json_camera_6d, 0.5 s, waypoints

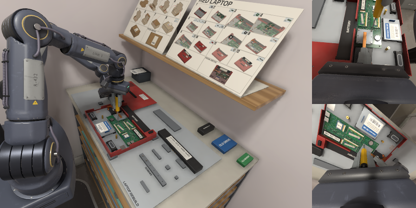R -190 -3 841, -10 82 56, -95 -25 20, 16. L -231 19 962, 35 94 -7, -81 26 -53, 0. Base. Camera 620, 10 -83 -55
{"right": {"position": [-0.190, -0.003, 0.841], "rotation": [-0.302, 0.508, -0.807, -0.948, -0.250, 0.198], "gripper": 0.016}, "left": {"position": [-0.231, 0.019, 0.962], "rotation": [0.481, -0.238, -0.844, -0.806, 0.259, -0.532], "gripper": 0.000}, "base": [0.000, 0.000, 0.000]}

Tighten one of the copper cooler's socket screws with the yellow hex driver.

{"right": {"position": [-0.190, -0.006, 0.839], "rotation": [-0.214, 0.527, -0.822, -0.972, -0.197, 0.126], "gripper": 0.000}, "left": {"position": [-0.232, 0.020, 0.963], "rotation": [0.482, -0.235, -0.844, -0.806, 0.259, -0.533], "gripper": 0.000}, "base": [0.000, 0.000, -0.001]}
